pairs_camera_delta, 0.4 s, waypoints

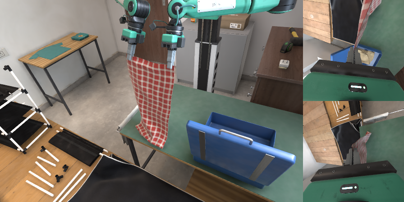R -100 -203 852, -23 86 45, 53 -28 80, 2. L 78 -147 759, -8 92 37, 52 -28 81, 2. Base. Camera 1610, -11 -75 -65

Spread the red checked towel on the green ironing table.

R: position x=+27 y=+2 z=+52 rotation rx=+0.1 ry=+0.2 rz=+0.0 grip=-1 | L: position x=+27 y=+1 z=+51 rotation rx=+0.1 ry=+0.1 rz=+0.0 grip=-2 | base forward=+0 left=+0 turn_left=+0.0
